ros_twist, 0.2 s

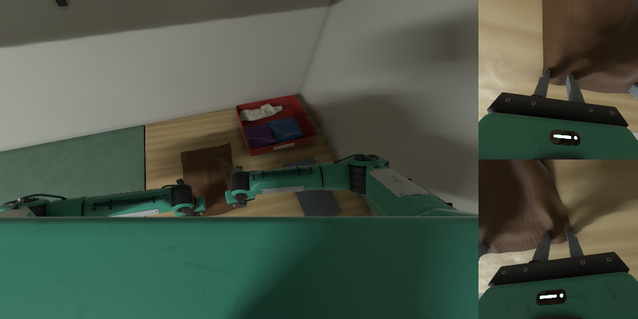R 365 0 14, -1 3 -100, 23 -97 -3, 33. L 320 182 14, 1 -3 -100, 24 -97 3, 33. Base. Head 0 60. Camera 121 1 816, 50 0 -87, 0 -100 0

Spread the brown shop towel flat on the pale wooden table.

right_twist: {linear: {x: 0.002, y: -0.015, z: 0.003}, angular: {x: 0.00, y: 0.00, z: 0.00}}
right_gripper: {position: 0.037}
left_twist: {linear: {x: -0.004, y: 0.017, z: 0.000}, angular: {x: 0.00, y: 0.00, z: 0.00}}
left_gripper: {position: 0.036}
cmd_vel: {linear: {x: 0.000, y: 0.000}, angular: {z: 0.00}}
head: {pan: 0.00, tilt: 0.00}
